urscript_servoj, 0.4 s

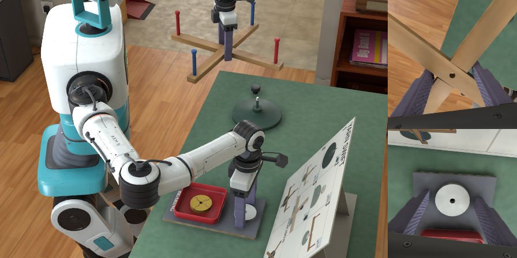R joints 91 72 -95 106 -91 86 -118, 424 -382 22, 0 0 -100, -47 -88 0, 80. L joints 109 52 -105 98 -79 89 50, 474 281 103, 0 1 -100, 10 -99 -1, 67. Torso joints 338. Base. Camera 196 -1440 1183, 7 77 -63, 99 -12 -3
servoj([1.5911, 1.2616, -1.6650, 1.8477, -1.5881, 1.4969, -2.0602]) # right
rq_move(96) # right
servoj([1.9080, 0.9120, -1.8369, 1.7142, -1.3724, 1.5503, 0.8764]) # left
rq_move(122) # left
set_torso([0.338])
set_base([0.000, 0.000, 0.0000])

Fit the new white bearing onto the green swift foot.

rq_move(179) # right
servoj([1.9100, 0.9119, -1.8357, 1.7146, -1.3713, 1.5526, 0.8770]) # left
rq_move(142) # left
set_base([0.000, 0.000, 0.0002])
